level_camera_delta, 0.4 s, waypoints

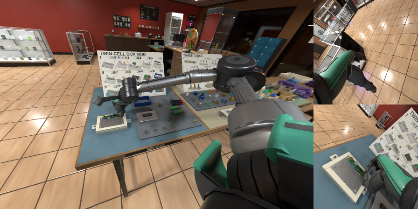R -157 363 397, -4 100 4, -61 -5 79, 0, tips 16 36 106, 19 55 108, 7 44 72, -9 41 65, -21 40 58. L -543 102 -3, 0 100 0, 95 0 -31, 96, tips 15 12 123, 21 -106 124, 4 -106 125, -13 -107 122, -28 -104 102. Base. Head -40 30. Camera 400, 5 59 81, 100 -9 0

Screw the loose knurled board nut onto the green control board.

R500501500500500500504t502497499i499505500m500500499r500500499l500500500 L500500500
